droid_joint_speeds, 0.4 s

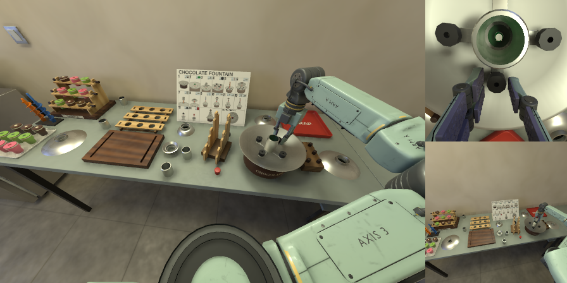R joints 72 108 -88 91 -72 92 61, 715 -225 128, 0 0 -100, 66 75 0, 32. Torso joints 618. Base. Camera 236 10 550, 70 9 -71, 12 -99 0

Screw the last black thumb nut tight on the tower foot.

[-0.02, -0.15, 0.17, -0.03, -0.13, 0.17, -2.20, 0.74, 0.000, 0.000, 0.000, 0.000]
